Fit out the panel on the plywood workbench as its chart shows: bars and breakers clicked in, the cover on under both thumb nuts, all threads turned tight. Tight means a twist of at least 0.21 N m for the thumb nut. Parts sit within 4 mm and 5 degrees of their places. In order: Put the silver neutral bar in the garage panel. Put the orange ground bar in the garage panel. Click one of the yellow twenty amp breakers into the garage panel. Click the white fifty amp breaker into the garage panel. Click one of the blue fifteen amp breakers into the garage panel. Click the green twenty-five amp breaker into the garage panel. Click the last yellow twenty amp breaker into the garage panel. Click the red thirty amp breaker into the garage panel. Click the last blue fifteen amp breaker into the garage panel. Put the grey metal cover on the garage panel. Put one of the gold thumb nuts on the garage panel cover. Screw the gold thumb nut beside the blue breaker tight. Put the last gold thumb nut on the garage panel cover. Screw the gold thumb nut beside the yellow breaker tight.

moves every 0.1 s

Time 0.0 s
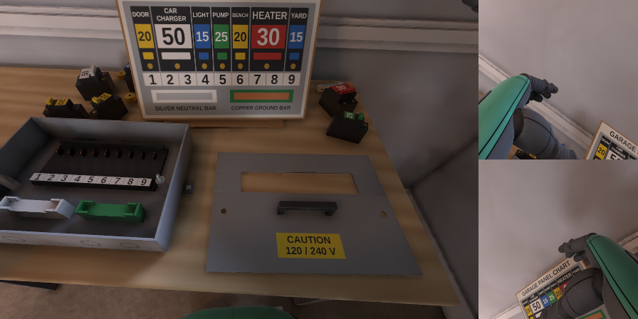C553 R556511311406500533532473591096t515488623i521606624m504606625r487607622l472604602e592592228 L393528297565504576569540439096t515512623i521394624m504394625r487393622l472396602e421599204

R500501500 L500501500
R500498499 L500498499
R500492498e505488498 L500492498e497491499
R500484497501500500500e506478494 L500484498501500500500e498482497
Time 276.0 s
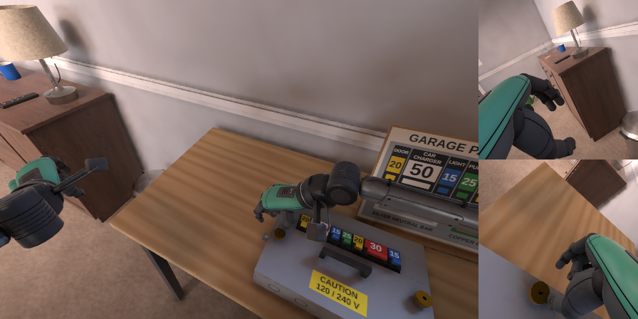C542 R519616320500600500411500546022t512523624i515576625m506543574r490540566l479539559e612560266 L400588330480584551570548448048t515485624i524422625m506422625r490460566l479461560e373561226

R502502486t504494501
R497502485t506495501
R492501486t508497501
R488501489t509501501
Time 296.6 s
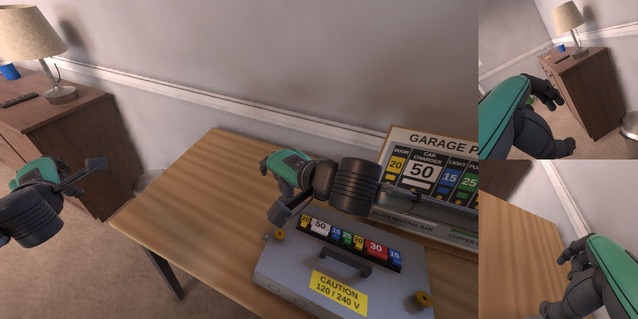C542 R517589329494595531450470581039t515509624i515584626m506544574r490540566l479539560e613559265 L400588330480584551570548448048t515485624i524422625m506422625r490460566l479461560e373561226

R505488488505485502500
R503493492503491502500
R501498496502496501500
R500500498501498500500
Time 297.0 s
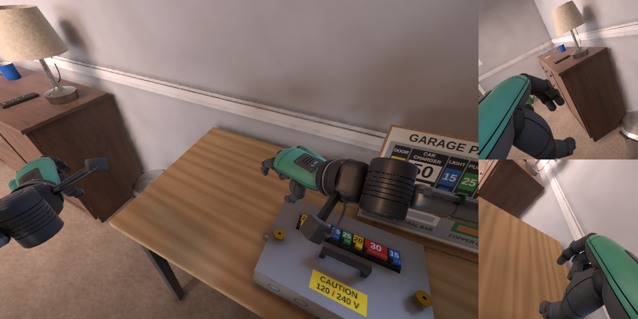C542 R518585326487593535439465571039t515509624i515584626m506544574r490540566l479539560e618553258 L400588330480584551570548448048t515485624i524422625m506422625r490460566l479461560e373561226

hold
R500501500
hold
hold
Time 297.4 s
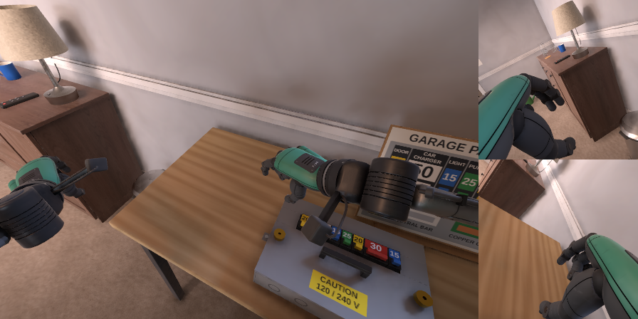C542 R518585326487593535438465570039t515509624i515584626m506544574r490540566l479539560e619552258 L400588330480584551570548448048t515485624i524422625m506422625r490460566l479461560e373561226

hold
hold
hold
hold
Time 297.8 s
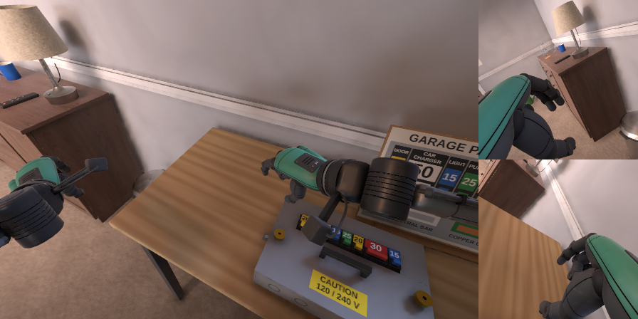C542 R518585326487593535438465570039t515509624i515584626m506544574r490540566l479539560e619553258 L400588330480584551570548448048t515485624i524422625m506422625r490460566l479461560e373561226

done
